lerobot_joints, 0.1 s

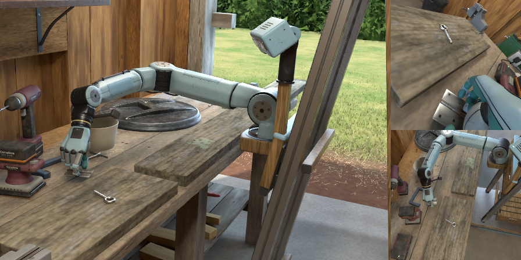R joints 5 82 87 91 -64 53 -31, 668 413 25, 0 0 -100, -34 94 0, 35, tips 15 13 111, 16 81 111, 7 44 69, -10 41 62, -22 40 56. Torso joints 598. Camera -190 1524 595, 38 -88 -29, -91 -41 5
{"j1.pos": 5.4, "j2.pos": 82.4, "j3.pos": 86.5, "j4.pos": 91.4, "j5.pos": -64.5, "j6.pos": 53.2, "j7.pos": -31.0, "grip.pos": 36, "thumb_x.pos": 15.4, "thumb_y.pos": 12.5, "thumb_z.pos": 110.6, "index_x.pos": 15.6, "index_y.pos": 80.7, "index_z.pos": 110.8, "middle_x.pos": 6.6, "middle_y.pos": 44.0, "middle_z.pos": 69.4, "ring_x.pos": -9.9, "ring_y.pos": 41.3, "ring_z.pos": 61.7, "little_x.pos": -21.7, "little_y.pos": 40.1, "little_z.pos": 55.6, "t1.pos": 597.7}

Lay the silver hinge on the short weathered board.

{"j1.pos": 5.6, "j2.pos": 78.3, "j3.pos": 89.8, "j4.pos": 94.0, "j5.pos": -62.5, "j6.pos": 55.1, "j7.pos": -26.8, "grip.pos": 21, "thumb_x.pos": 15.4, "thumb_y.pos": 20.5, "thumb_z.pos": 109.6, "index_x.pos": 16.6, "index_y.pos": 73.2, "index_z.pos": 109.8, "middle_x.pos": 6.6, "middle_y.pos": 44.0, "middle_z.pos": 68.4, "ring_x.pos": -9.9, "ring_y.pos": 41.3, "ring_z.pos": 60.7, "little_x.pos": -21.0, "little_y.pos": 39.6, "little_z.pos": 55.7, "t1.pos": 598.8}
